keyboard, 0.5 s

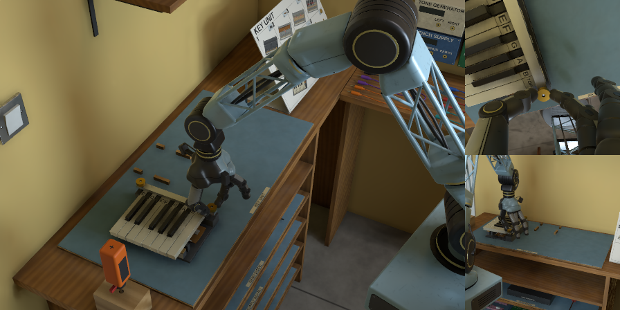R -56 1142 1086, 1 100 0, 73 -1 68, 18, tips 0 -20 175, 30 95 176, 0 22 178, -30 94 176. Camera 1223, 0 67 75, 100 0 0

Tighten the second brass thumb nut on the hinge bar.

> a1 z12 thumb 0 -14 3 index 0 11 -6 middle 0 17 4 ring 0 12 -6
